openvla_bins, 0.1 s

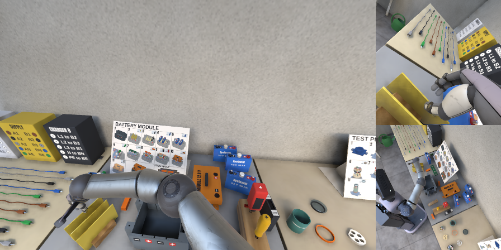R -394 309 551, -1 85 53, -88 -25 39, 21, tips 13 22 104, 20 56 105, 5 57 105, -8 34 55. Base. Head -18 32. Camera 670, 0 -85 -53

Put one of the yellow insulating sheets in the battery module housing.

128 132 131 129 127 128 69 128 128 128 128 128 128 128 128 128 128 128 128 128 128 128 128 128
